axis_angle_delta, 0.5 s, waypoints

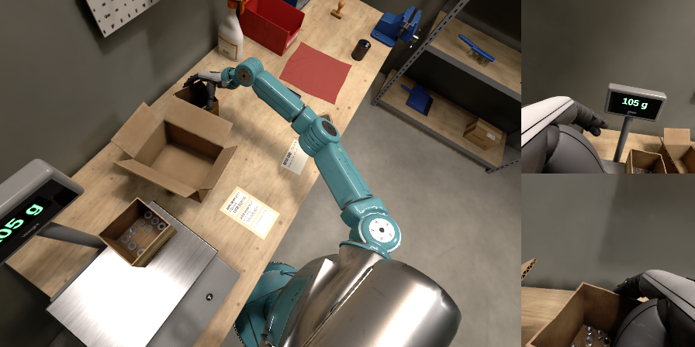R 737 -379 983, 18 54 -82, 95 -31 0, 96, tips 15 -13 122, 21 110 122, 4 106 125. L 389 211 1355, 22 -72 -66, -94 -34 7, 96, tips 15 12 123, 21 -106 124, 4 -106 125. Camera 348 25 1678, 9 -40 -91, -84 -53 15

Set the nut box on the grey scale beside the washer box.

right position: 0.0 -0.5 1.7; rotation: -0.01 0.97 0.24 0.1; gripper: 9.1; thumb: 0.0 1.0 0.3; index: 0.0 -0.7 0.2; middle: 0.0 -0.5 0.1
left position: 0.0 0.0 0.0
